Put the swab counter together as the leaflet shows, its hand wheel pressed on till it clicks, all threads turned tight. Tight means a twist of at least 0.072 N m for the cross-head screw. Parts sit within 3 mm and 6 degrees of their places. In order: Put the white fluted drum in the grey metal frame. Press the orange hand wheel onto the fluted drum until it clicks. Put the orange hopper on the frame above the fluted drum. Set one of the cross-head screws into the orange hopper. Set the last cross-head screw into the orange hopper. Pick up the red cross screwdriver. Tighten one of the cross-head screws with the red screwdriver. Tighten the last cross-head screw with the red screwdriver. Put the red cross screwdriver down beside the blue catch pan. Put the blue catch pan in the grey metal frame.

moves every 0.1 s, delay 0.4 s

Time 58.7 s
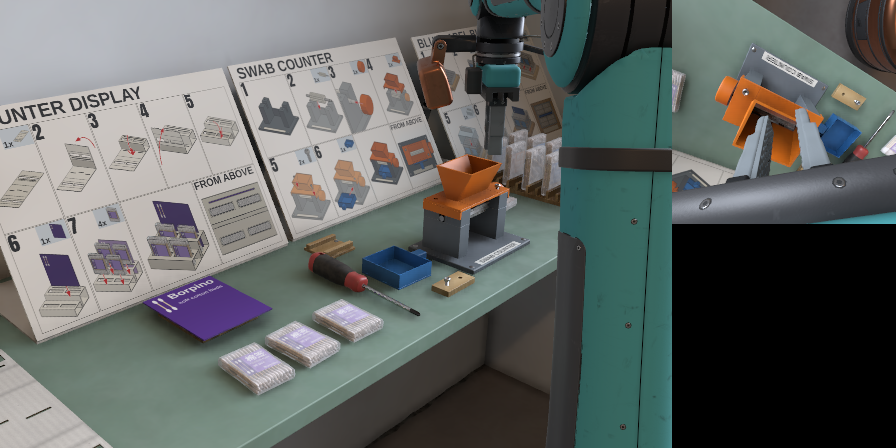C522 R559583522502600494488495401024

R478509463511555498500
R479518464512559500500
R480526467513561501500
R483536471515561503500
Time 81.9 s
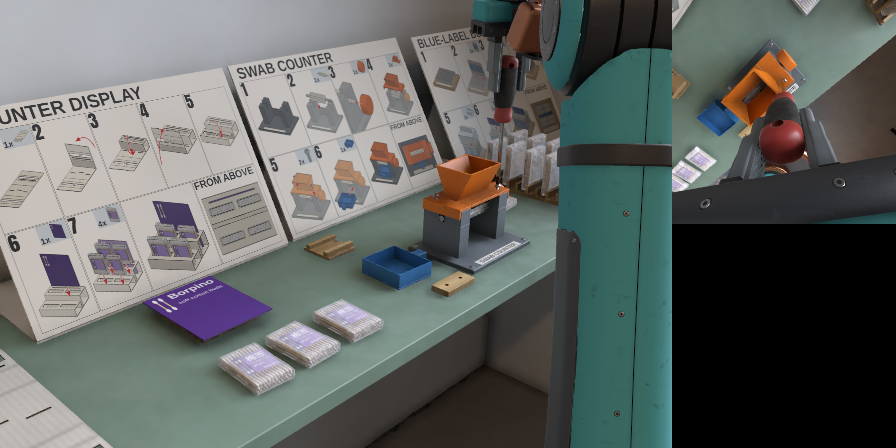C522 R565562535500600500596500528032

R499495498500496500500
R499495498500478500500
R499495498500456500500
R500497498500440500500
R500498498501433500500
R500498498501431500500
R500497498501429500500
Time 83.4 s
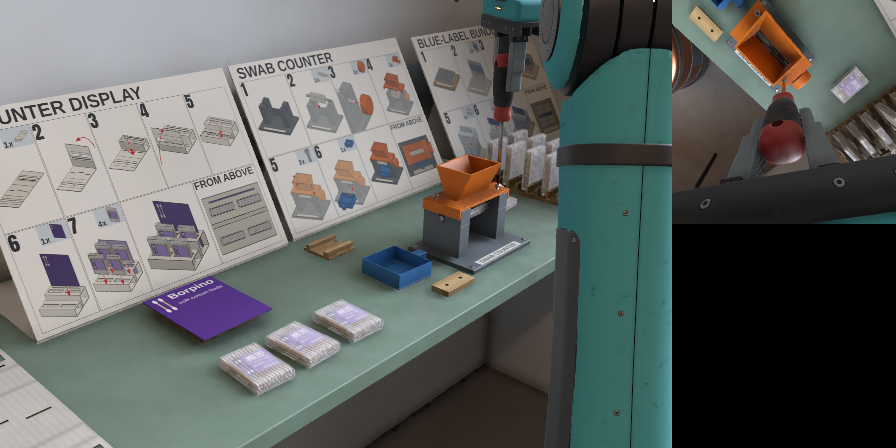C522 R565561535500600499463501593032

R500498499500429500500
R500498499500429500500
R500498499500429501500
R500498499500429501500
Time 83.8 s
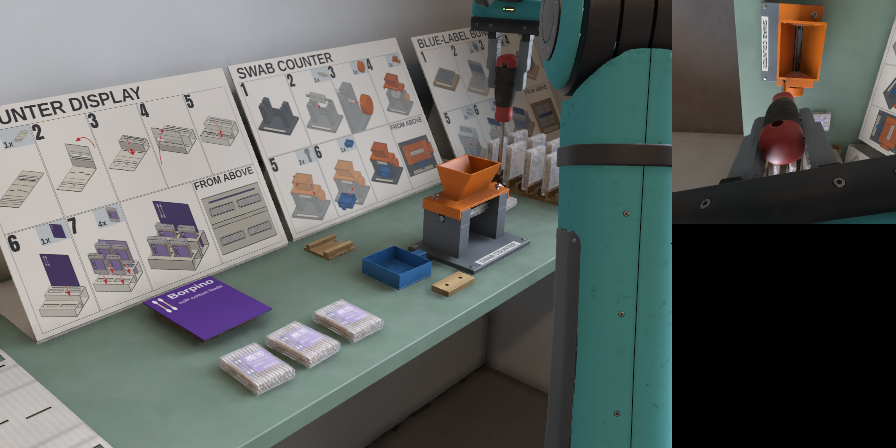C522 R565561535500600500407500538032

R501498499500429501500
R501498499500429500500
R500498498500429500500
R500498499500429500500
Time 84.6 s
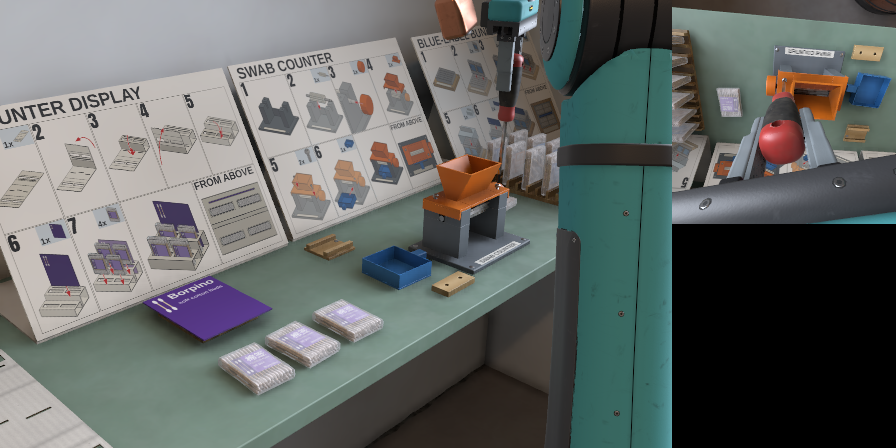C522 R566561535500600500465500406032

R500502498
R499503498500487500500
hold
hold
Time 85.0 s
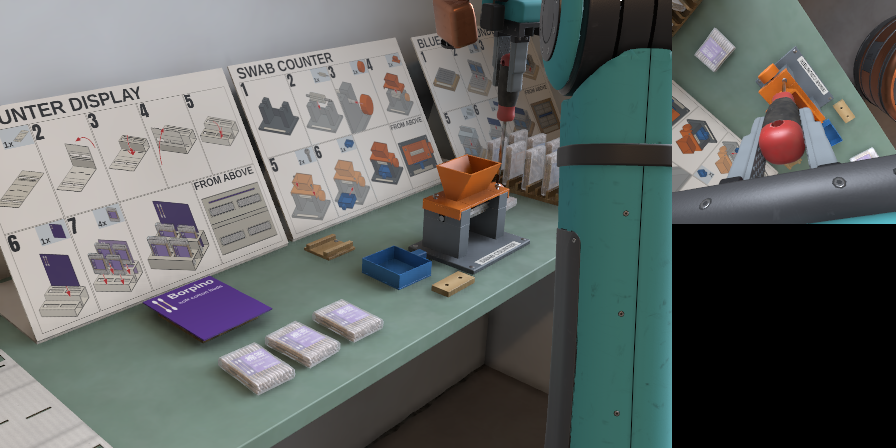C522 R566561535500600500542500409032

R500499499
hold
hold
R500499499500522500500
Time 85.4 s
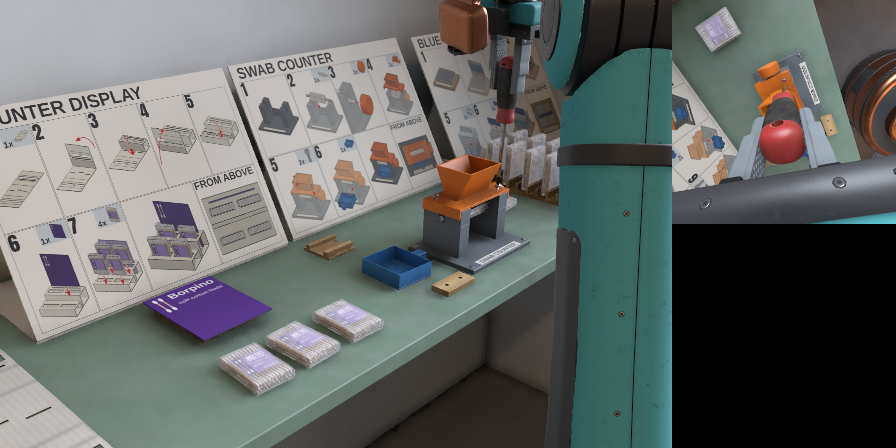C522 R566562535500600500558500419032

R500499498500545500500
R500500498500564500500
R500500498500571500500
R500500498500572500500
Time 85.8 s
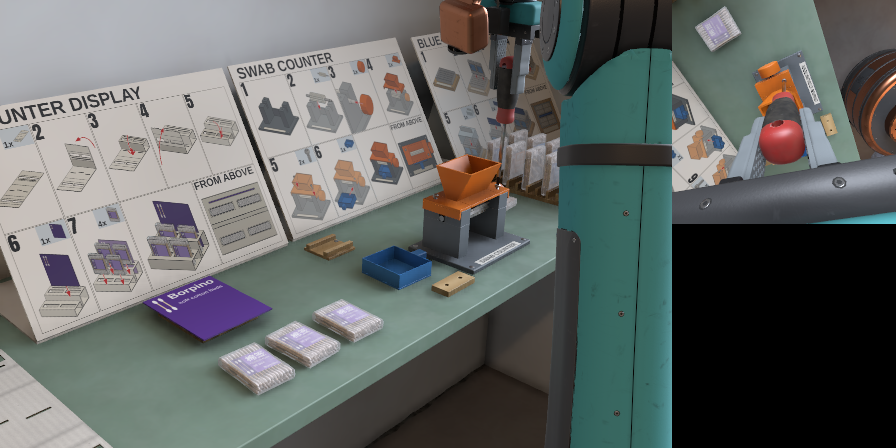C522 R566562535500600500558500418032

R500500498500573500500
R500500498500573500500
R500500498500573500500
R499500498500573500500
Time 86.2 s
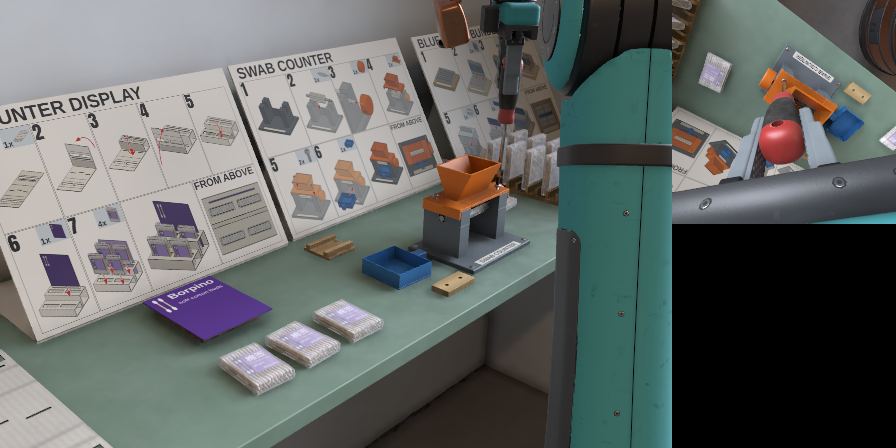C522 R566562535500600500504500400032

R499500498500573499500
R499500498500573499500
R499500498500573500500
R500500498500573500500
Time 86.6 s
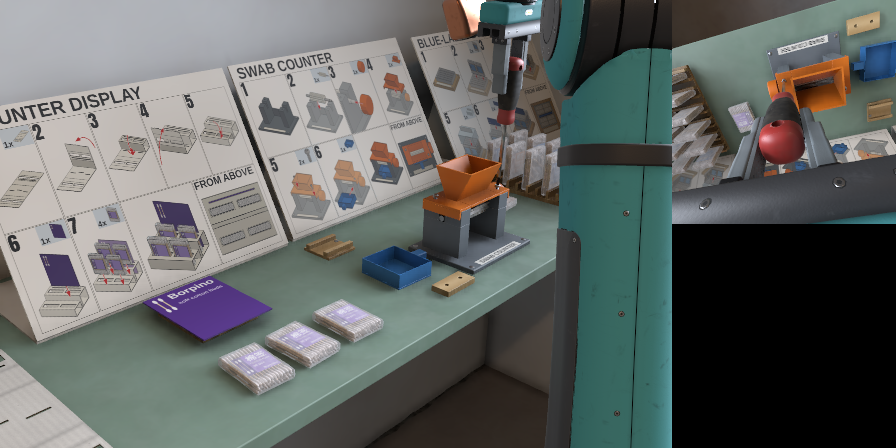C522 R566562535500600500422499437032

R500500498500573500500
R499500499500573500500
R499500499500573499500
R499500499500573499500
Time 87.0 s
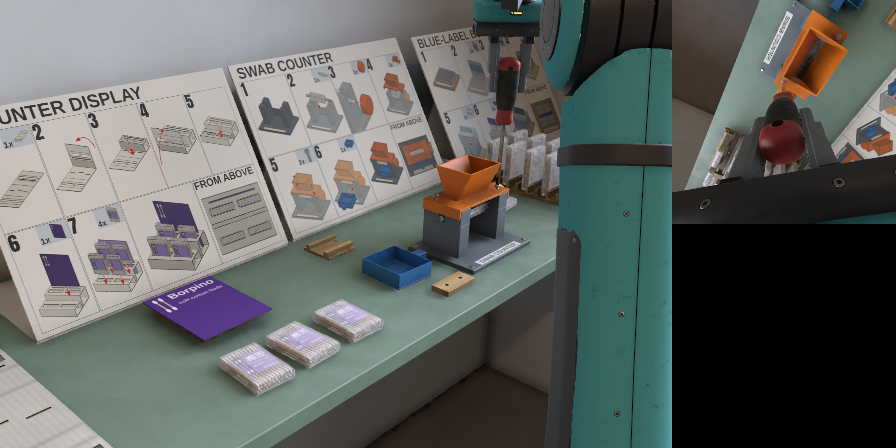C522 R565562535500600500401500514032

R499500499500573500500
R500500499500573500500
R500500499500573500500
R500500499500573500500
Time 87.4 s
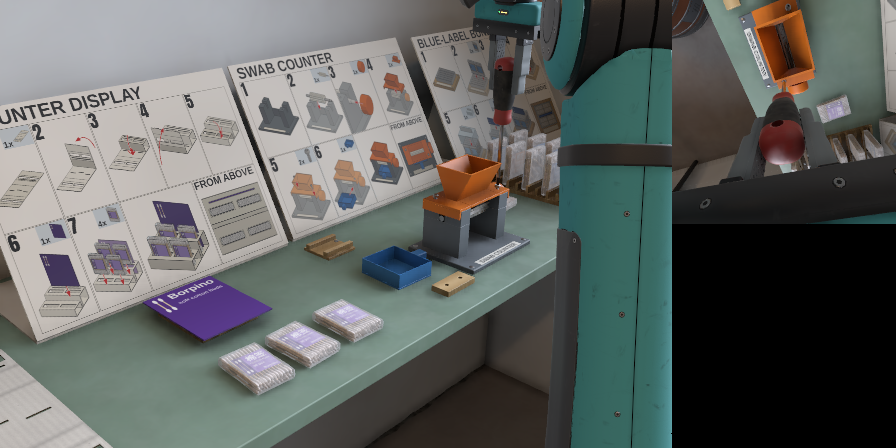C522 R565562535500600500443500582032

R500500499500573500500
R500500499500573500500
R500500499500573500500
R500499499500572500500
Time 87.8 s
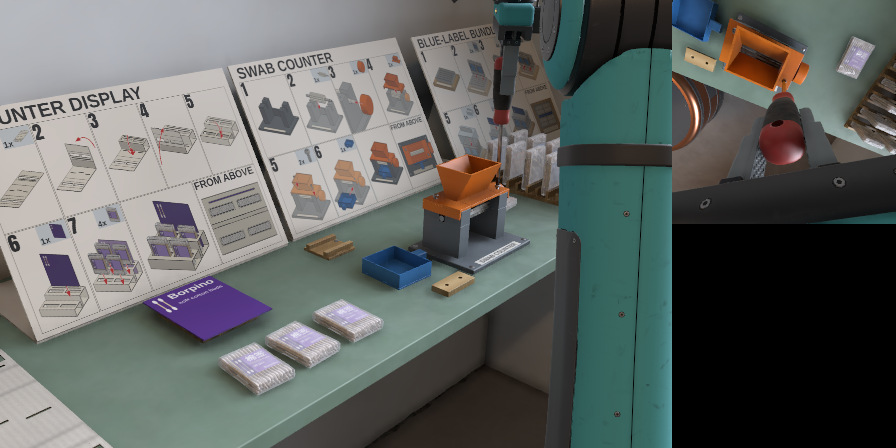C522 R565562535500600500522500598032

R500497499500555500500
R500495499500531500500
R500494498500495500500
R500494498500463500500
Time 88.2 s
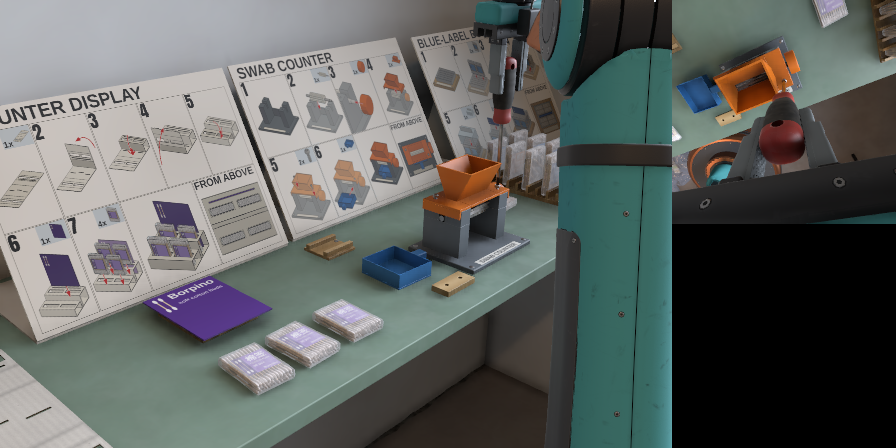C522 R565562535500600500586500551032

R500496498500442500500
R500498498500432500500
R500498498500429500500
R500498498500428500500
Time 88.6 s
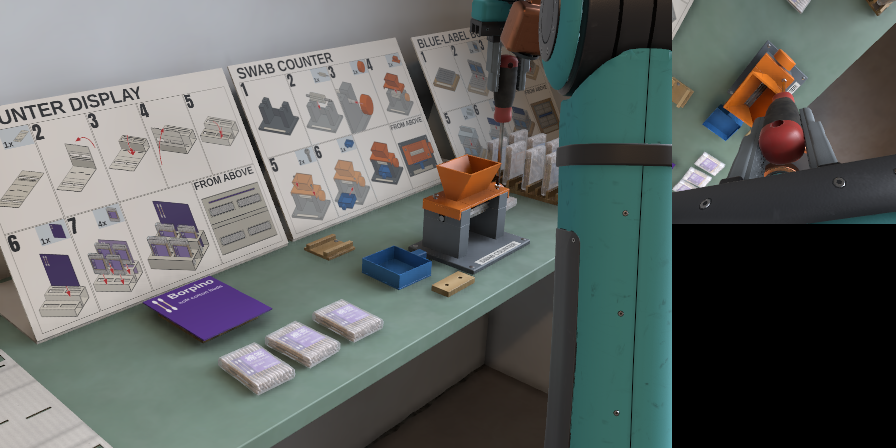C522 R565562535500600500597500524032

R500498498501428500500
R500498498501428500500
R500498498501428500500
R500498498500428500500
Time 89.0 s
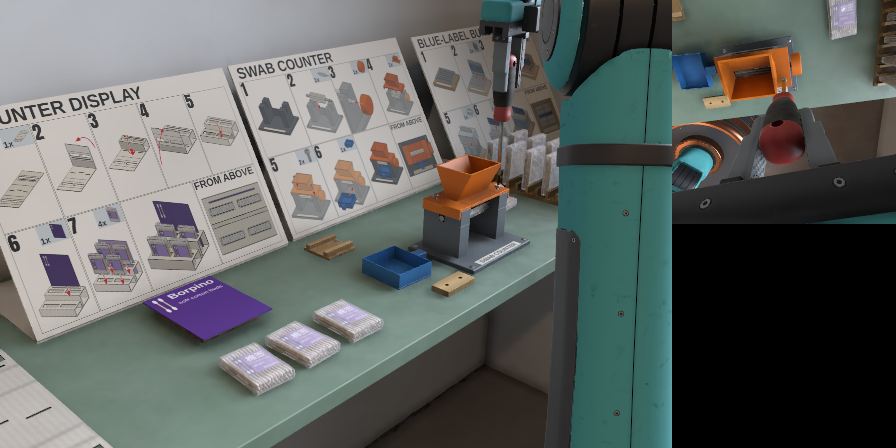C522 R565561535500600500555500584032

R500498499500428500500
R500498499500428500500
R500498499500428500500
R500498498501428500500
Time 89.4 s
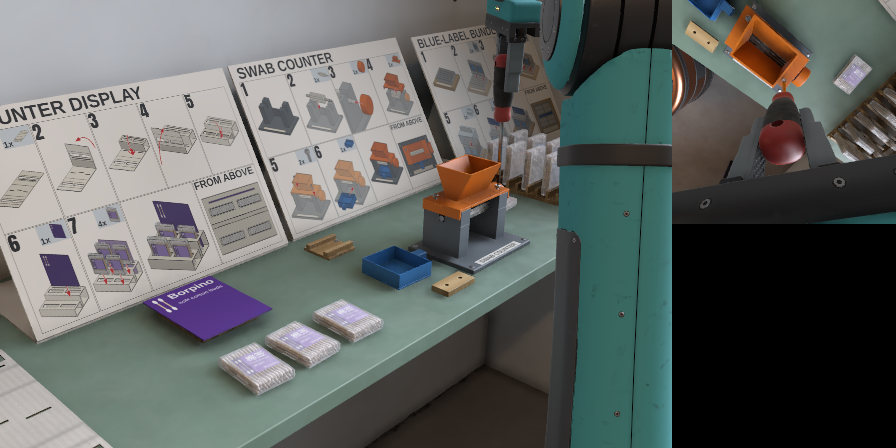C522 R565561535500600500477500597032

R500498498500428500500
R500498498500428500500
R500498499500428500500
R500499499500428501500
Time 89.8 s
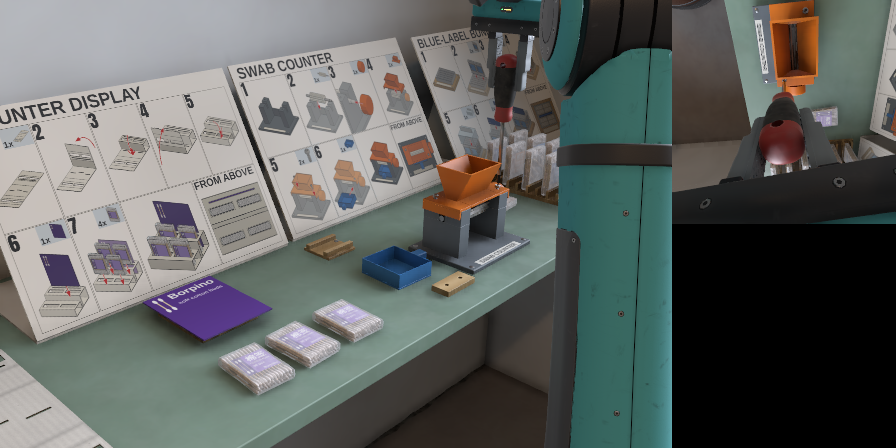C522 R565561535500600500413500550032

R500499499500428501500
R500498499500428500500
R500498499500428500500
R500498499500428500500
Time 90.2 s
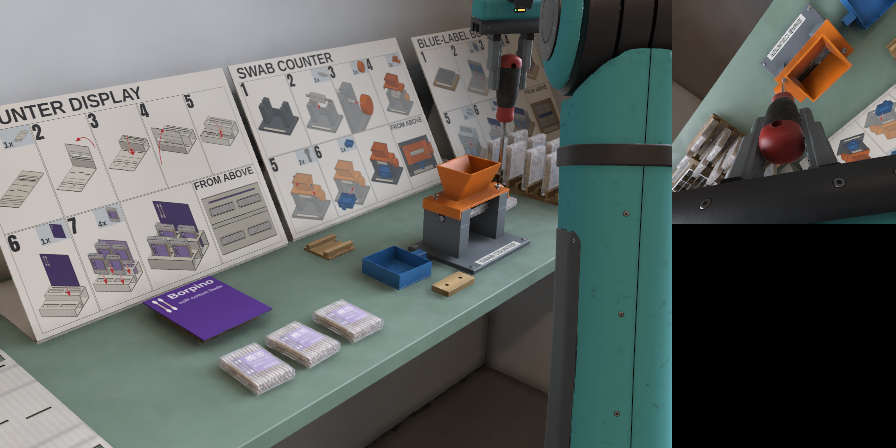C522 R565561535501600500404501472032

R500498499500428500500
R500498499500428500500
R500500499500442500500
R500502498500464500500
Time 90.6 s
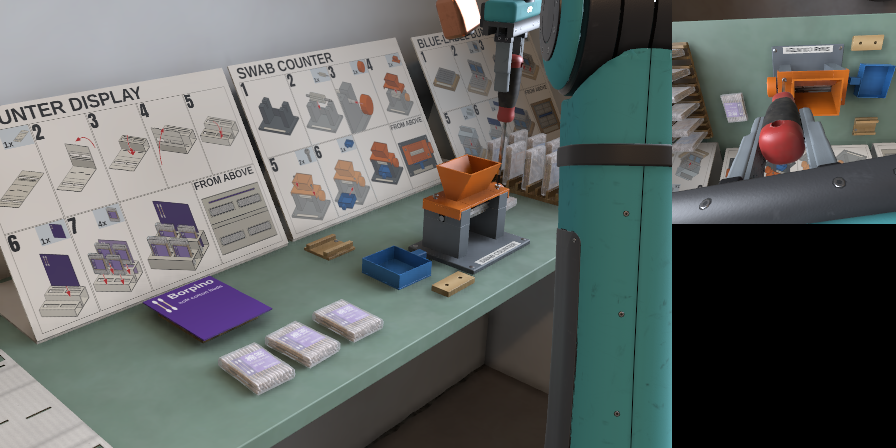C522 R565561535500600500455500411032

R500503498
hold
hold
R500499499500499500500
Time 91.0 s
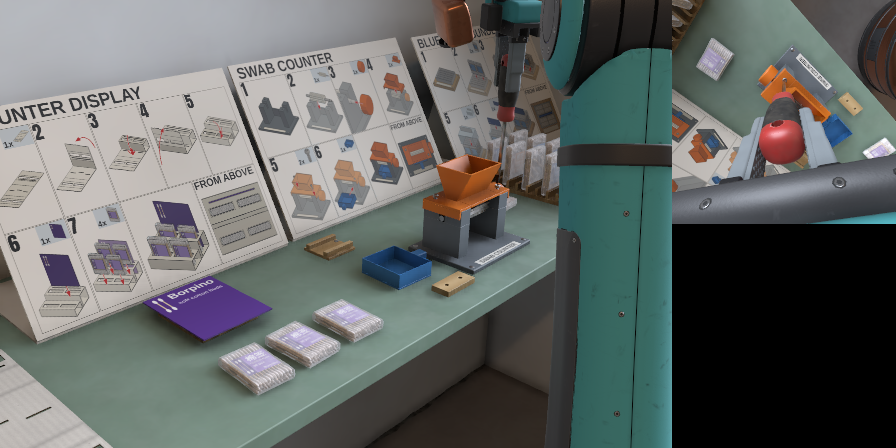C522 R565561535500600500521500402032

hold
hold
hold
R500499499500523500500
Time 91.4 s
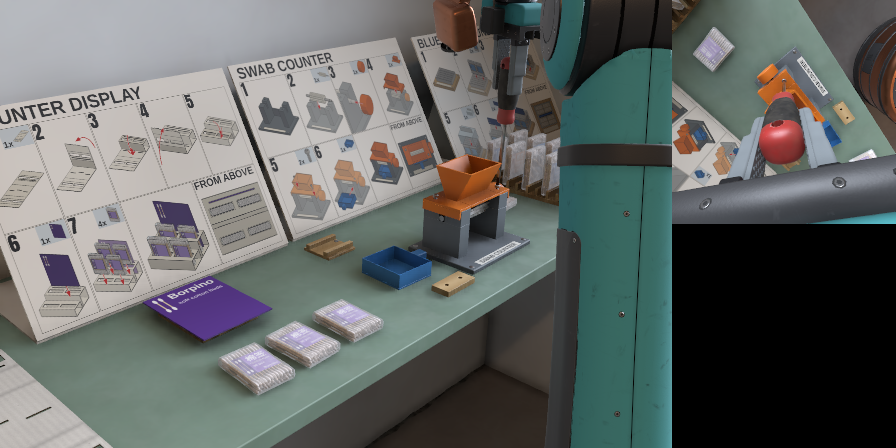C522 R566562535500600500535500406032

R500500499500546500500
R500500498500564500500
R500500498500569500500
R500500498501571500500
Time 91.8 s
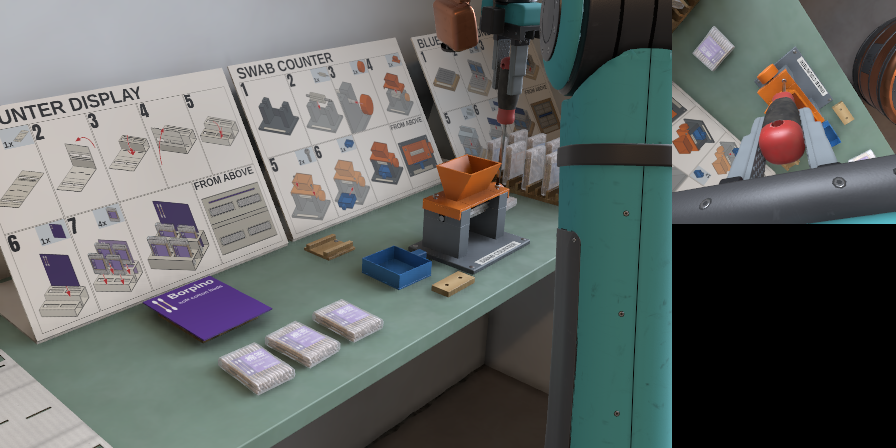C522 R566562535500600500535500406032

R500500498500572500500
R499500498500573500500
R499500498500573500500
R499500498500572499500
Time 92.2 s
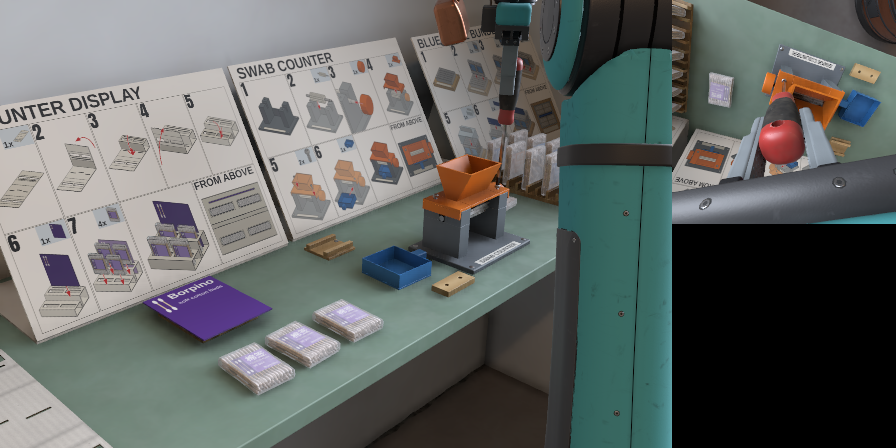C522 R566562535500600500468500405032

R499500498500572499500
R499500498500572500500
R500500498500572500500
R500500498500573500500
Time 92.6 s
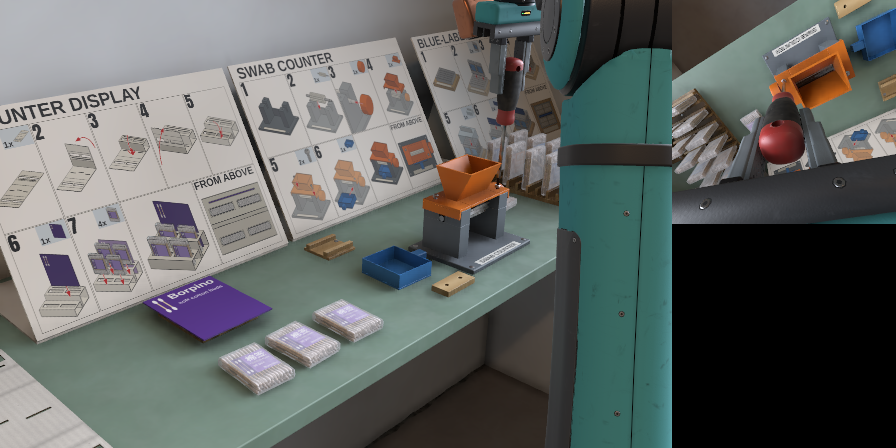C522 R566562535500600500409500458032

R499500499500573500500
R499500499500573500500
R499500499500572500500
R499500499500572500500
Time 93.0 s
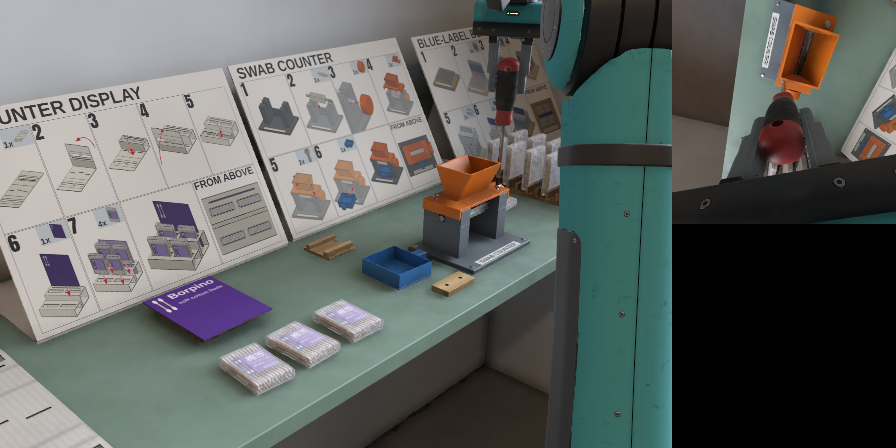C522 R566562535500600500407500537032

R499500499500572500500
R500500499500572500500
R500500499500572500500
R500500499500573500500
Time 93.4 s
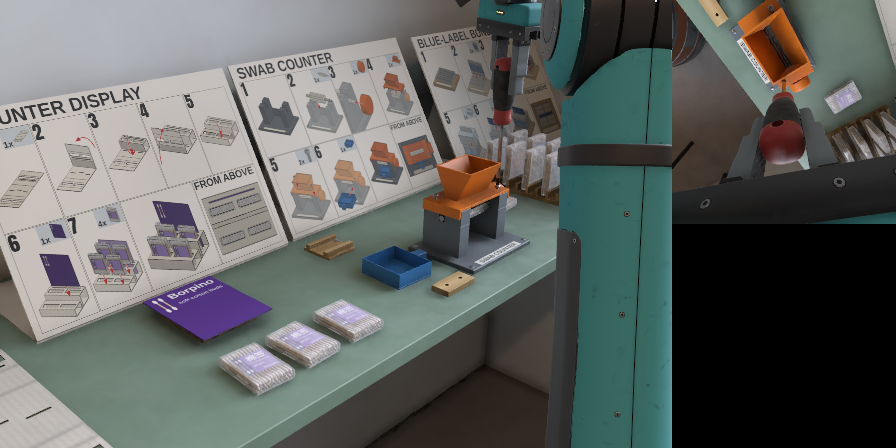C522 R565563535500600500463500593032

R500500499500573500500
R500500499500573500500
R500499499500571500500
R500497499500554500500
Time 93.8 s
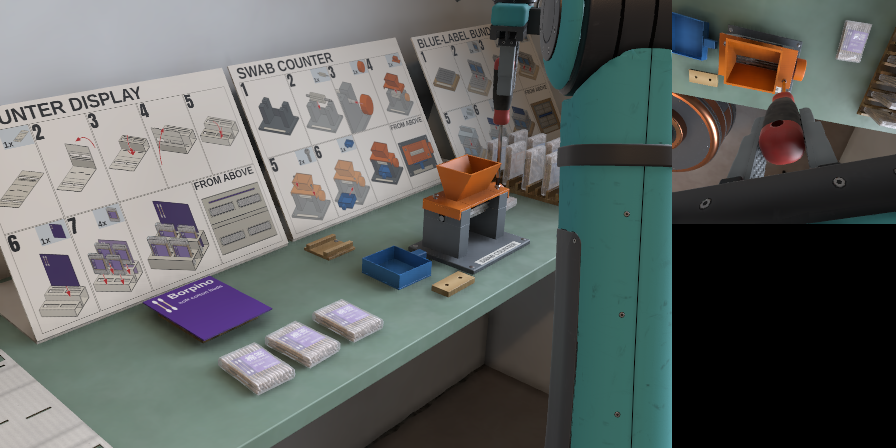C522 R565563535500600500542500591032

R500495499
R500494499500495500500
R500494498500464500500
R500496498500442500500
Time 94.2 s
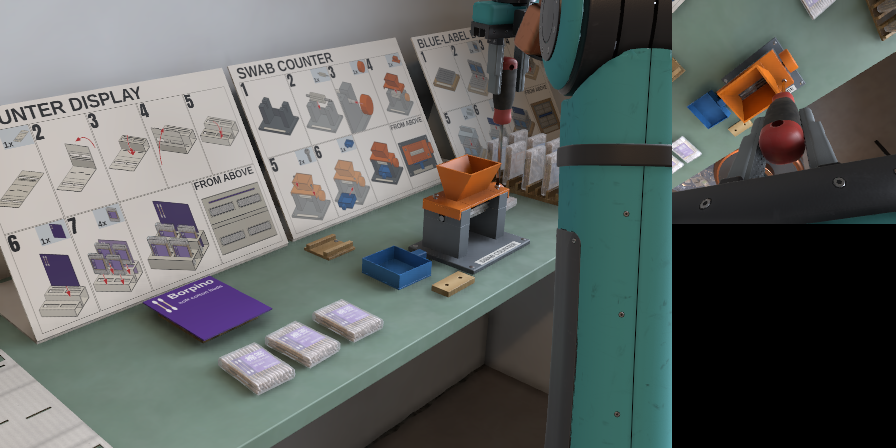C522 R565563535500600500595500532032

R500498498500432500500
R500498498500429500500
R500498498500428500500
R499498498500428500500
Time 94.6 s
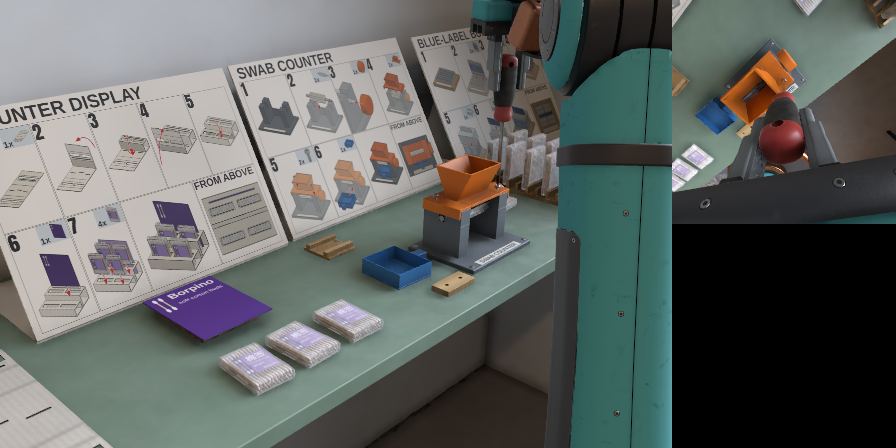C522 R565562535500600500595500531032

R500498498501428500500
R500498498501428500500
R500498498501428500500
R500498498500428500500
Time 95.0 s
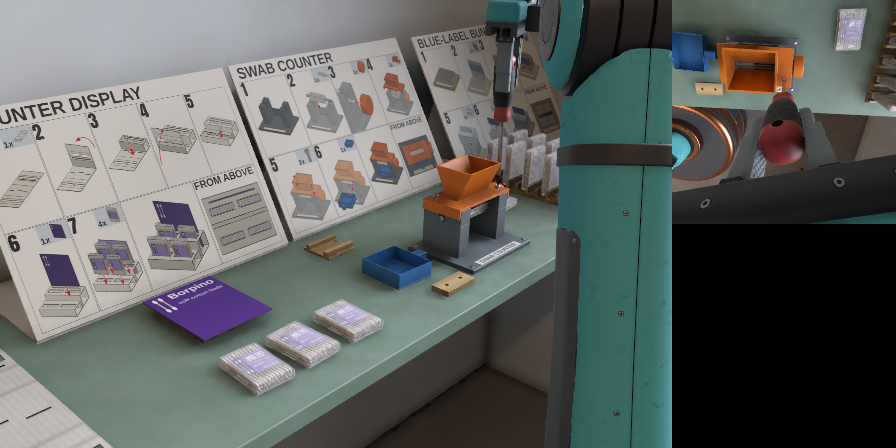C522 R565561535500600500537500593032

R500499499500428500500
R500498499500428500500
R500498499500428500500
R500498498501428500500
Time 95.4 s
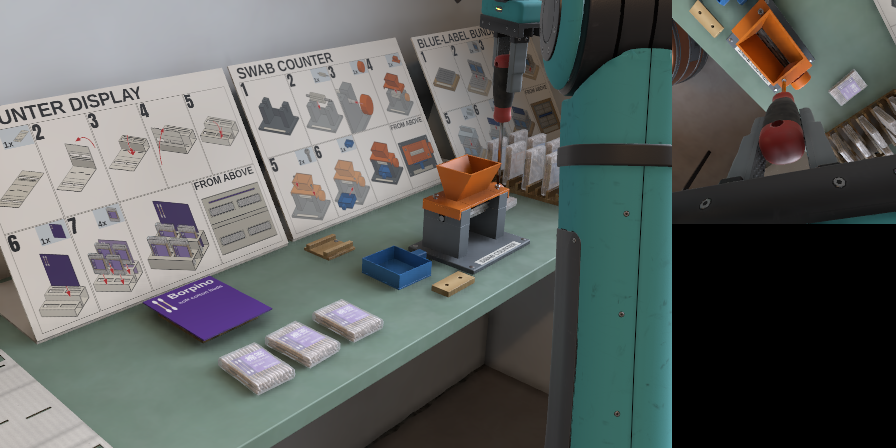C522 R565561535500600500458500591032

R500498498500428500500
R501498498500428500500
R501498499500428500500
R500499499500428501500
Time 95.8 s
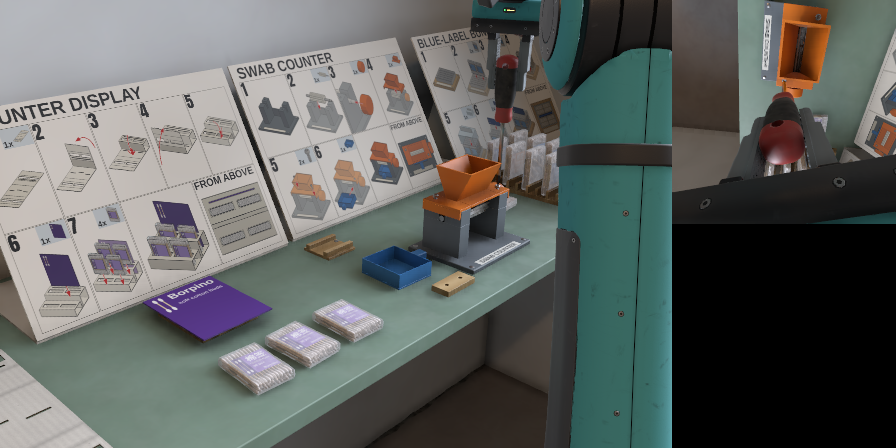C522 R565561535500600500405500532032

R500498499500428501500
R500498499500428500500
R500498499500428500500
R500498499500428500500
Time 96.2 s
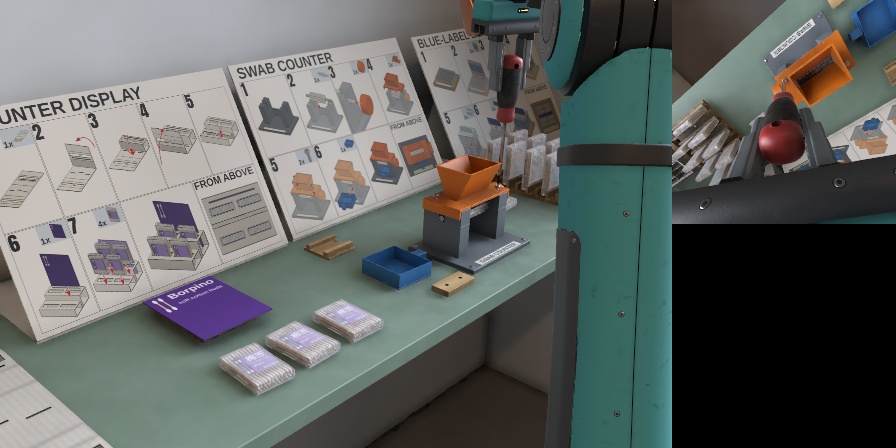C522 R566561535501600500412501453032

R499498499500428500500
R500500499500442500500
R500502499500464500500
R500503498
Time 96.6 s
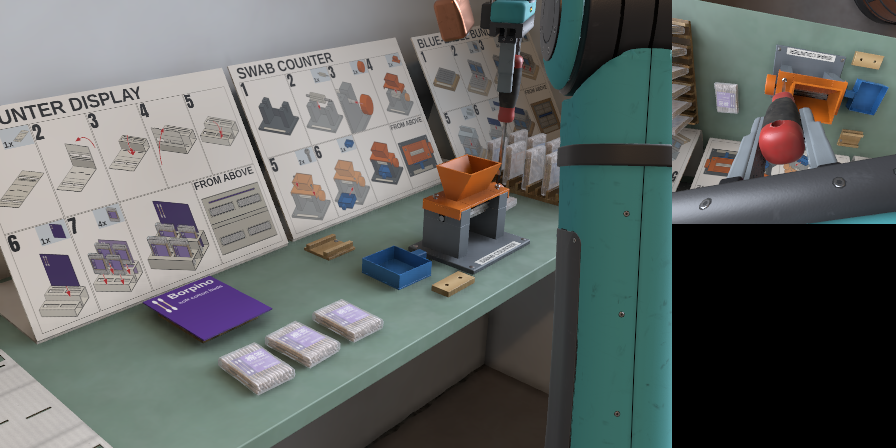C522 R566561535500600500463500407032

hold
R499501499500498500500
hold
hold
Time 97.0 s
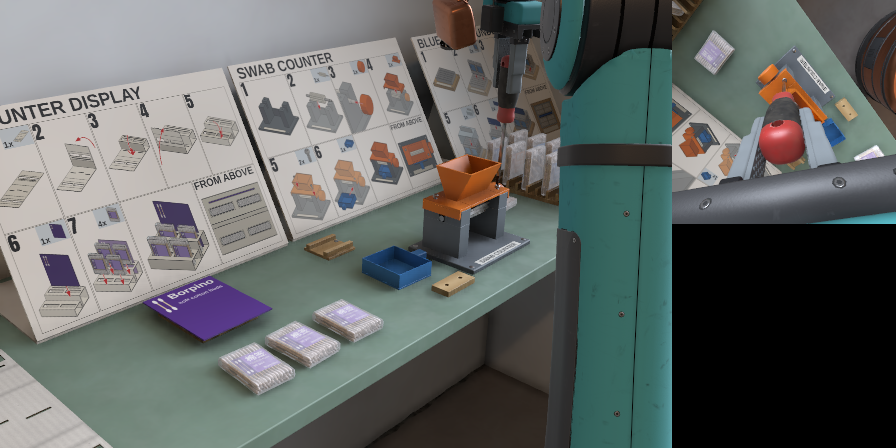C522 R566562535500600500532500405032

hold
R500499498500523500500
R500500498500545500500
R500500498500564500500
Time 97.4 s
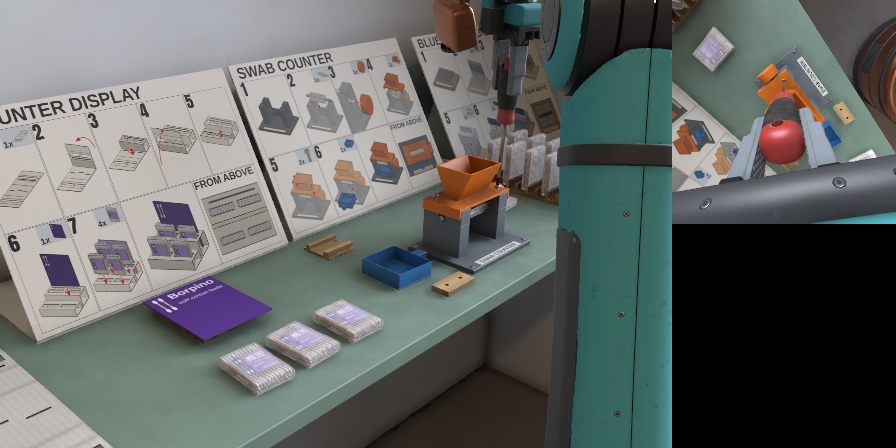C522 R565563535500600500535500406032

R500500498500570500500
R500500498500572500500
R500500498500572500500
R500500498500572500500
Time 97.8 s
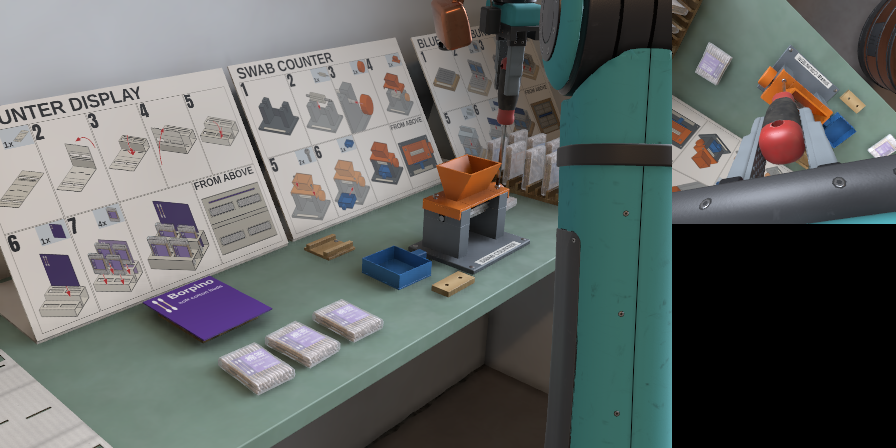C522 R565563535500600500507500400032

R500500498500573500500
R500500498500573500500
R499500498500573500500
R499500498500572500500
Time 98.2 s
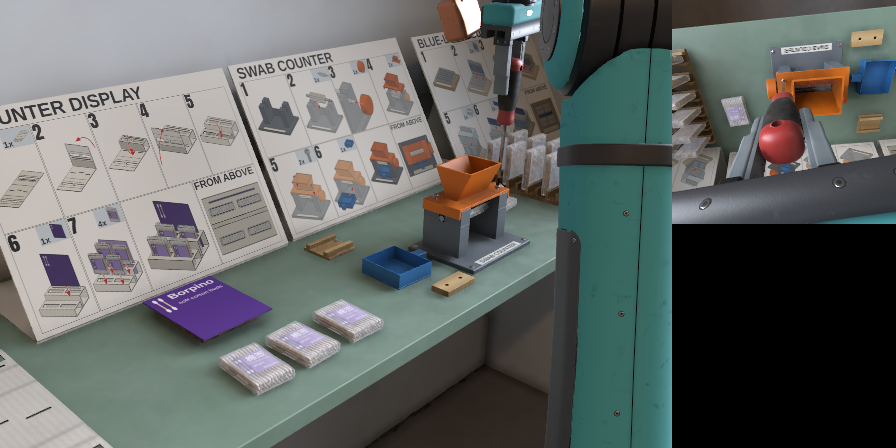C522 R566563535500600500433500425032

R499500498500572499500
R499500498500572500500
R499500499500573500500
R499500499500573500500
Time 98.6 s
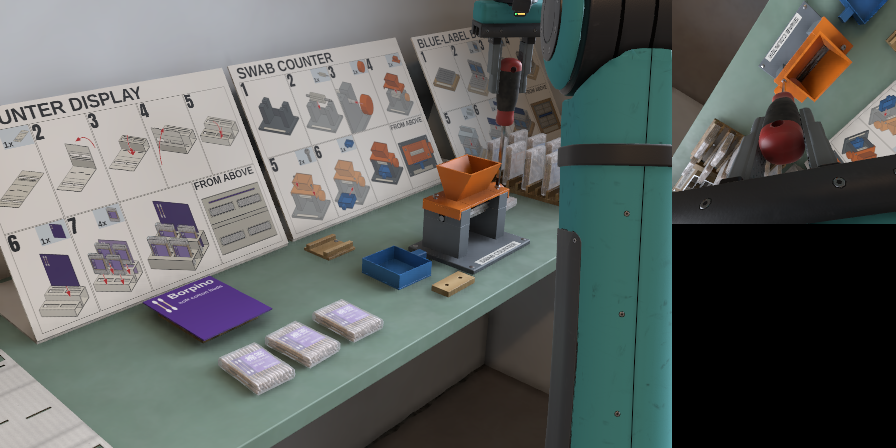C522 R566563535500600500400500497032

R499500499500573500500
R499500499500573500500
R500500499500573500500
R500500499500572500500
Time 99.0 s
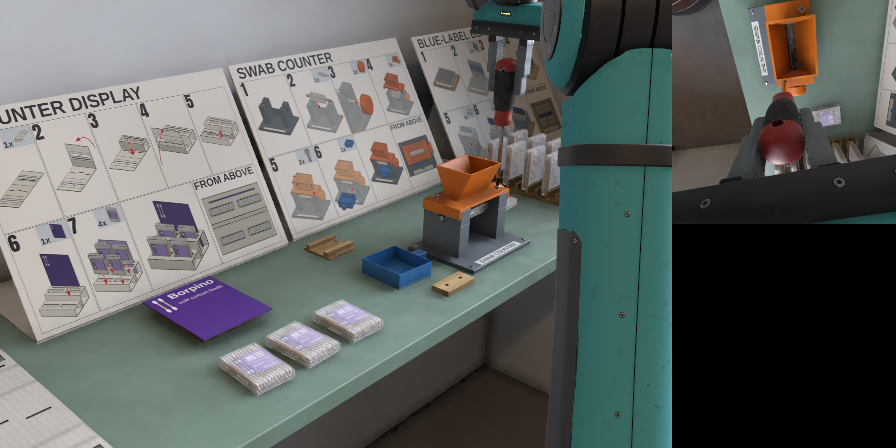C522 R565563535500600500429500571032

R500500499500572500500
R500500499500572500500
R500500499500573500500
R500500499500573500500
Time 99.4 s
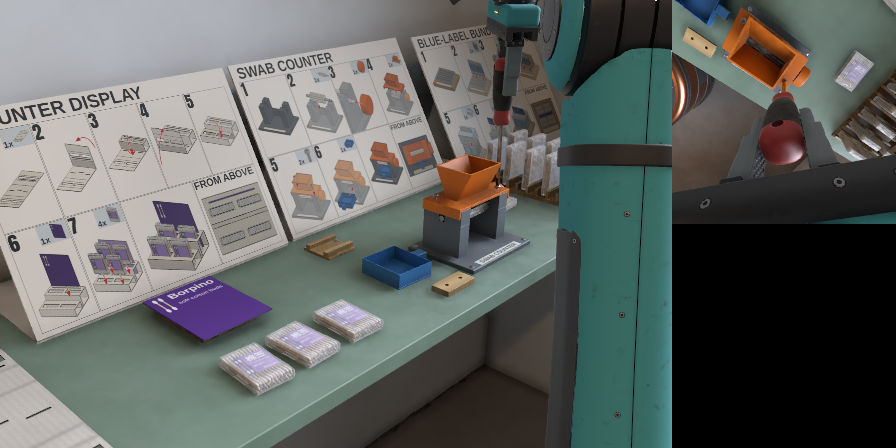C522 R565563535500600500503500600032

R500499499500571500500
R500497499500554500500
R500495499
R500494499500496501500
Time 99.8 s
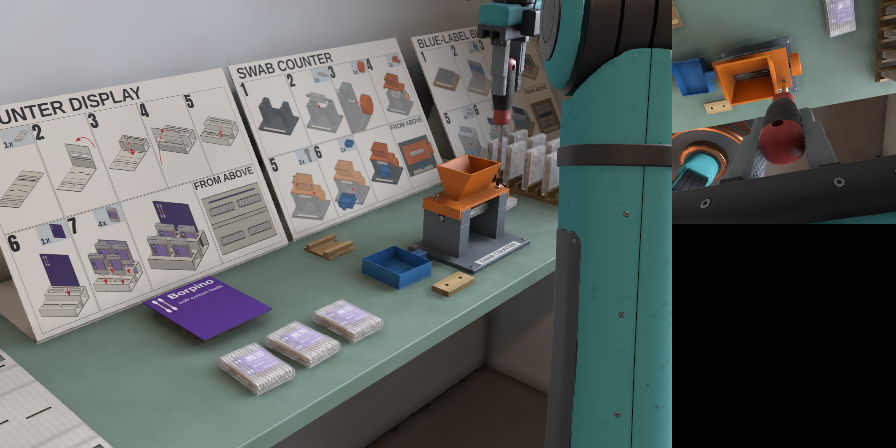C522 R565563535500600500574500567032

R500495498500464500500
R500497498500442500500
R500498498500432500500
R500498498500429500500
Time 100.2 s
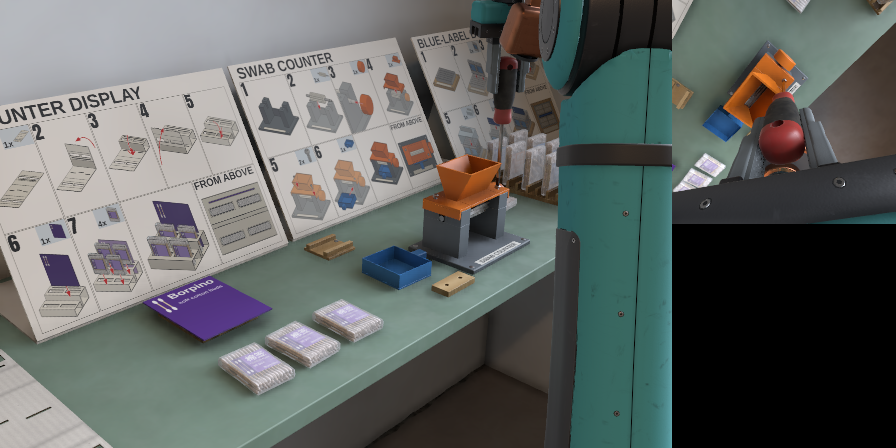C522 R565562535500600500598500518032

R500498498500429500500
R500498498501428500500
R500498498501428500500
R500498498501428500500
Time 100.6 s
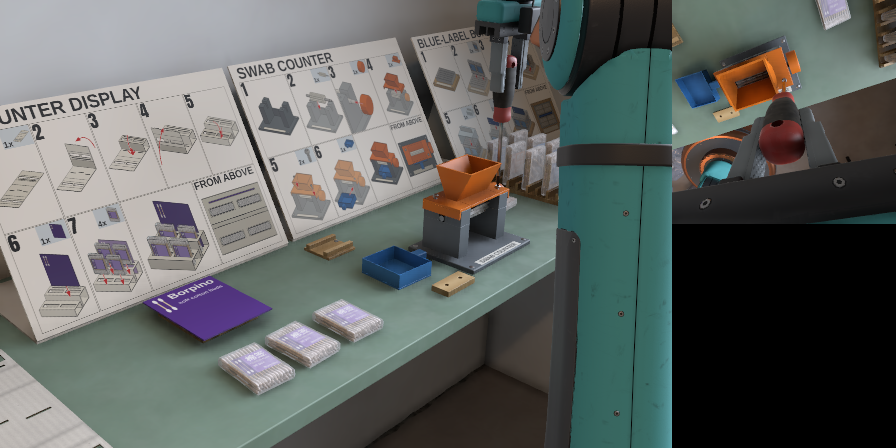C522 R565562535500600500571500571032

R500498498500428500500
R500498498500428500500
R500498498500428500500
R500498498501428500500
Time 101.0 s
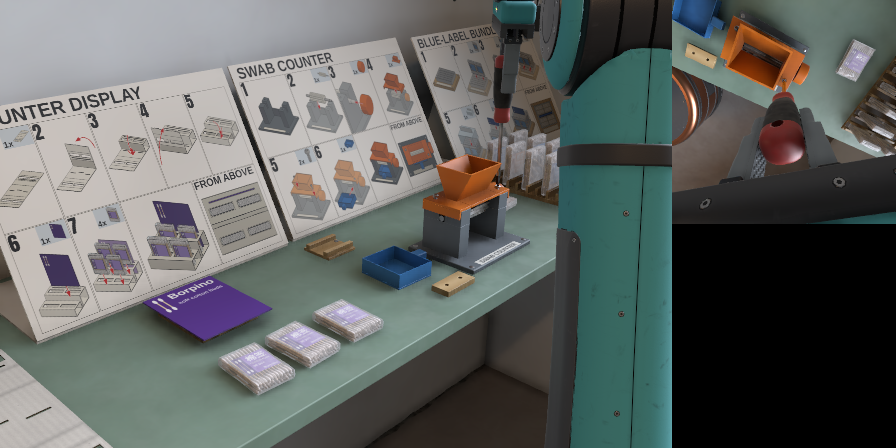C522 R565562535500600500497500600032

R500498499501428500500
R500498499501428500500
R500498499500428500500
R500498499500428500500
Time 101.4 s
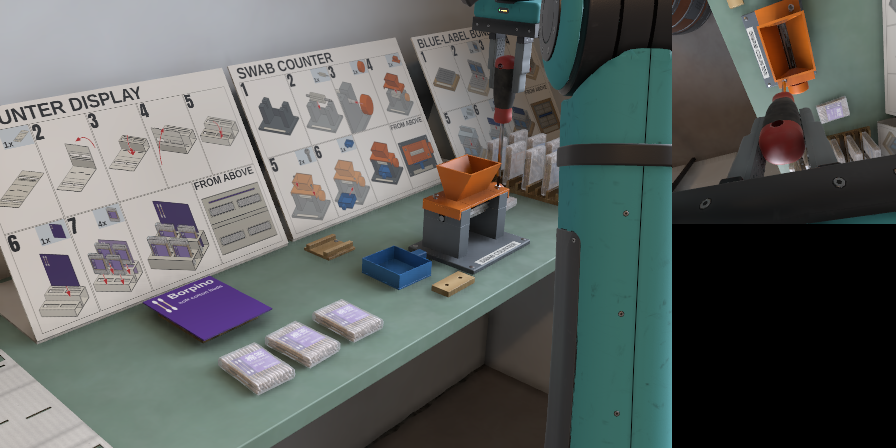C522 R565562535500600499426500567032

R500498499500428500500
R500498499500428500500
R500498499500428500500
R500498499500428500500
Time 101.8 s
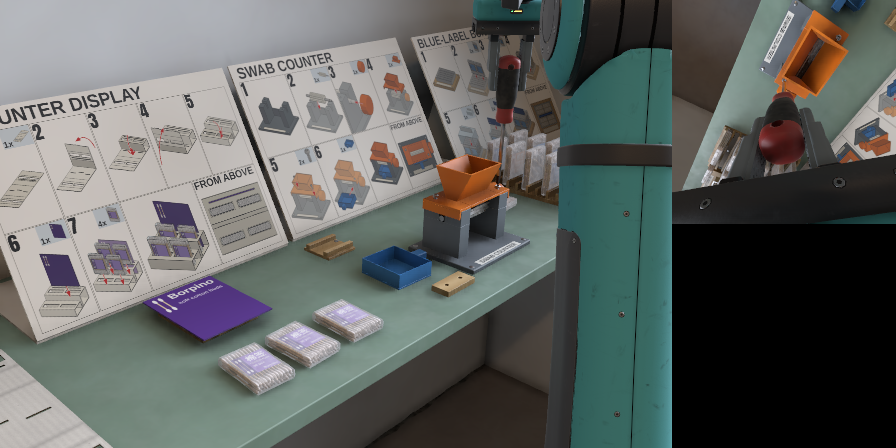C522 R565562535500600500400500492032

R500498499500428500500
R500498499500428500500
R500498499499428500500
R500500498499442500500
